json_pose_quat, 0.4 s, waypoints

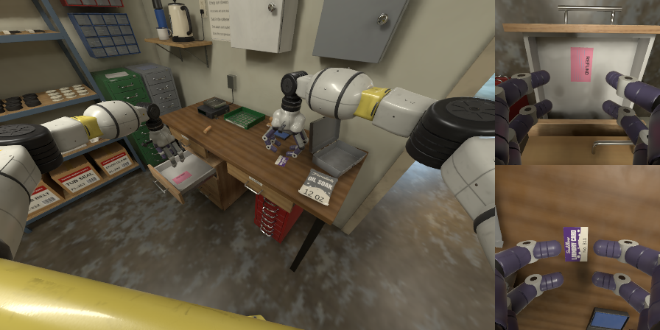R 882 -52 867, 0 0 -100, 31 95 0, 48, tips 29 -36 211, 29 37 211, -29 37 211, -29 -37 211. L 900 650 704, 8 -4 -100, 51 86 0, 96, tips 29 61 234, 29 -60 234, -29 -61 234, -29 61 235. Camera 154 15 1405, 73 13 -67, 17 -99 0
{"right": {"position": [0.882, -0.052, 0.867], "rotation": [0.000, 0.159, 0.987, -0.002], "gripper": 0.048, "thumb": [0.029, -0.036, 0.211], "index": [0.029, 0.037, 0.211], "middle": [-0.029, 0.037, 0.211], "ring": [-0.029, -0.037, 0.211]}, "left": {"position": [0.900, 0.650, 0.704], "rotation": [0.043, 0.266, 0.963, -0.010], "gripper": 0.096, "thumb": [0.029, 0.061, 0.234], "index": [0.029, -0.060, 0.234], "middle": [-0.029, -0.061, 0.234], "ring": [-0.029, 0.061, 0.235]}}

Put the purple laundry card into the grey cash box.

{"right": {"position": [0.879, -0.055, 0.793], "index": [0.029, 0.038, 0.211], "middle": [-0.029, 0.038, 0.211], "ring": [-0.029, -0.038, 0.211]}, "left": {"position": [0.900, 0.649, 0.705], "rotation": [0.042, 0.266, 0.963, -0.010], "gripper": 0.097, "index": [0.029, -0.061, 0.235], "ring": [-0.029, 0.061, 0.234]}}
